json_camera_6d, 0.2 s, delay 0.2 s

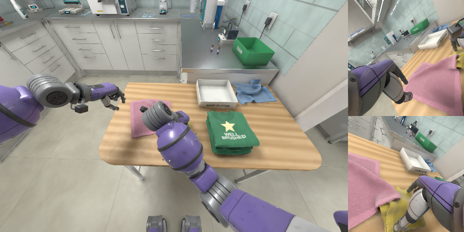R 15 57 542, 0 63 78, 70 -56 45, 62, tips 15 -6 124, 15 99 125, 7 43 74, -10 40 66. L -237 -51 508, 11 47 88, -49 79 -36, 13, tips 15 -27 124, 16 -67 126, 6 -43 74, -10 -40 66. Base. Head 0 52. Camera 1308, 0 -62 -78
{"right": {"position": [0.015, 0.057, 0.542], "rotation": [-0.713, -0.546, 0.439, 0.701, -0.555, 0.448], "gripper": 0.062, "thumb": [0.015, -0.006, 0.124], "index": [0.015, 0.099, 0.125], "middle": [0.007, 0.043, 0.074], "ring": [-0.010, 0.040, 0.066]}, "left": {"position": [-0.237, -0.051, 0.508], "rotation": [0.865, 0.391, -0.315, -0.491, 0.791, -0.364], "gripper": 0.013, "thumb": [0.015, -0.027, 0.124], "index": [0.016, -0.067, 0.126], "middle": [0.006, -0.043, 0.074], "ring": [-0.010, -0.040, 0.066]}, "base": [0.000, 0.000, 0.000], "head": [-0.002, 0.902]}

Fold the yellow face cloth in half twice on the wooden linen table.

{"right": {"position": [0.015, 0.056, 0.542], "rotation": [-0.713, -0.546, 0.439, 0.701, -0.556, 0.448], "gripper": 0.066, "thumb": [0.015, -0.008, 0.124], "index": [0.015, 0.102, 0.125], "middle": [0.007, 0.043, 0.074], "ring": [-0.010, 0.041, 0.065]}, "left": {"position": [-0.237, -0.051, 0.508], "rotation": [0.865, 0.391, -0.315, -0.491, 0.791, -0.364], "gripper": 0.013, "thumb": [0.015, -0.027, 0.124], "index": [0.015, -0.066, 0.126], "middle": [0.006, -0.044, 0.074], "ring": [-0.010, -0.040, 0.066]}, "base": [0.000, 0.000, 0.000], "head": [-0.001, 0.902]}
